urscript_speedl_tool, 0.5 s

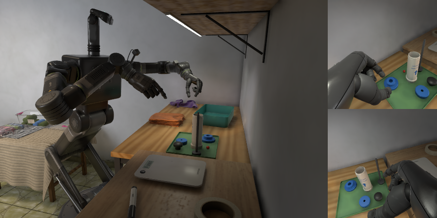R -28 177 988, 50 74 45, 66 1 -75, 58, tips 15 -3 124, 15 96 126, 6 44 74, -10 40 66, -22 39 59. L 157 214 1205, -16 84 -52, -80 20 57, 13, tips 15 -27 124, 15 -67 125, 6 -43 74, -10 -40 66, -21 -39 60. Base. Camera 437, 0 24 97, 100 -1 0

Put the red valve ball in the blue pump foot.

speedl(in_tool([0.000, 0.001, 0.001, 0.00, 0.00, 0.00]), a=5) # right
rq_move(103) # right
set_thumb([0.000, 0.000, 0.000]) # right
set_index([0.000, 0.000, 0.000]) # right
set_middle([0.000, 0.000, 0.000]) # right
set_ring([0.000, 0.000, 0.000]) # right
set_little([0.000, 0.000, 0.000]) # right
speedl(in_tool([0.018, -0.131, 0.203, -0.35, -0.23, 0.41]), a=5) # left
rq_move(218) # left
set_thumb([0.000, 0.000, 0.000]) # left
set_index([0.000, 0.000, 0.000]) # left
set_middle([0.000, 0.000, 0.000]) # left
set_ring([0.000, 0.000, 0.000]) # left
set_little([0.000, 0.000, 0.000]) # left
set_base([0.000, 0.000, 0.000])
